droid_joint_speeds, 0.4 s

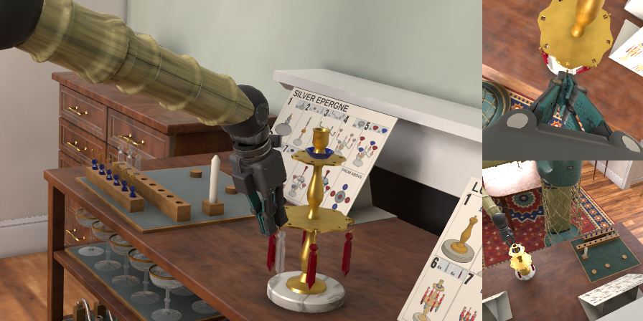R joints 125 89 33 109 79 44 8, 633 -588 181, 41 11 -91, 27 -96 0, 1. Torso joints 846. Base. Camera -111 -1728 657, 49 83 -26, 87 -49 7

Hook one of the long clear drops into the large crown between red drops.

[-0.01, -0.04, -0.01, -0.02, 0.02, -0.03, 0.01, 1.00, 0.000, 0.000, 0.000, 0.000]
